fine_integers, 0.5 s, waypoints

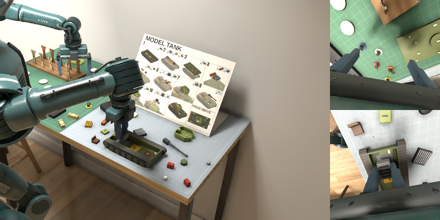R 442 -69 56, 3 -3 -100, 88 47 1, 25. L 417 365 92, -1 0 -100, 96 -27 -1, 110. Base. Camera -8 -1052 888, 45 70 -56, 87 -49 7
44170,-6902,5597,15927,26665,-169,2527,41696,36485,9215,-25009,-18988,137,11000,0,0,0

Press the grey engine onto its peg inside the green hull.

44346,-6715,3289,15925,26659,-165,1941,41751,36464,9160,-25059,-18878,53,11000,-54,-8,3
